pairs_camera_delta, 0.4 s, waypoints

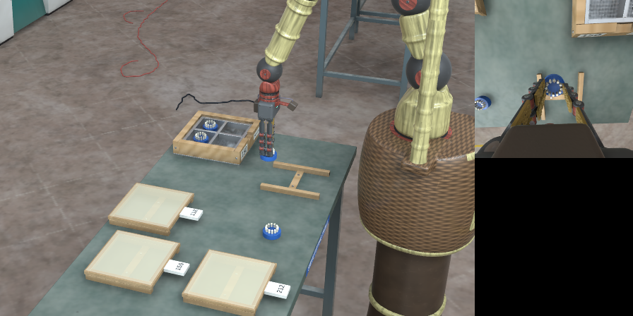R 103 -38 2493, 1 86 51, 32 -48 82, 39. Camera 1372, 0 -86 -51

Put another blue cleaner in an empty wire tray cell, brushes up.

position x=-55 y=-71 z=+121 rotation rx=+0.5 ry=+0.2 rz=+0.6 grip=-8
